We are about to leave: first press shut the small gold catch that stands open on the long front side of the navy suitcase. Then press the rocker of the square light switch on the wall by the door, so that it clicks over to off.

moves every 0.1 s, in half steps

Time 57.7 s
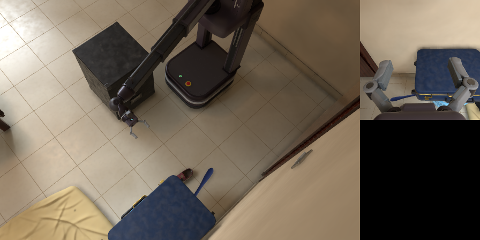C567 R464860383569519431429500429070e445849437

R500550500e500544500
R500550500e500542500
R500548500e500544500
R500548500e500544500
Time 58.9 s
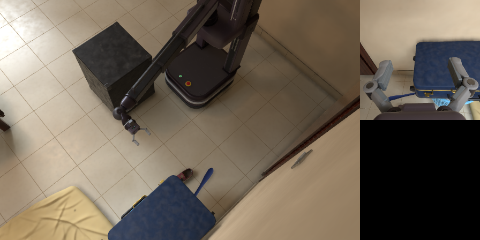C567 R464886383570518430429500429070e445877437

R500508500e500508500
hold
hold
R500500502
R500504500
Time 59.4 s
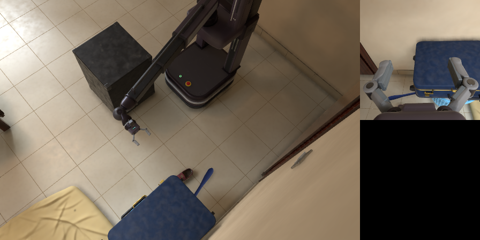C567 R464887383569518430429500429070e445878437

R500510500
R500516500e500516500
R500524500e500524500
R500532500e500530500
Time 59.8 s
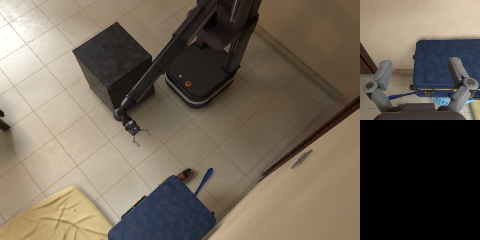C567 R464891383570518430429500429070e445882437

R500540500e500538500
R500544500e500542500
R500550500e500544500
R500556500e500544500
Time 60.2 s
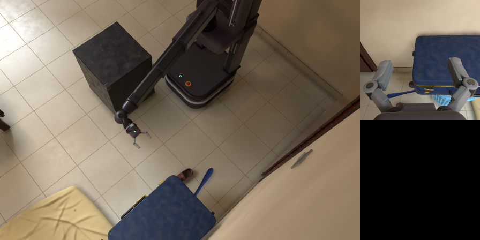C567 R464901383569519430429500429070e445891437

R500554500e500544500
R500552500e500542500
R500552500e500544500
R500550500e500544500
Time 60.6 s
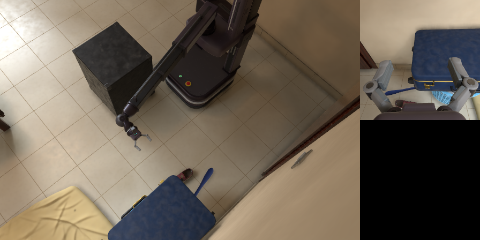C567 R464912383569520431429500429070e446901437

R500548500e500544500
R500548500e500544500
R500550500e500542500
R500550500e500544500
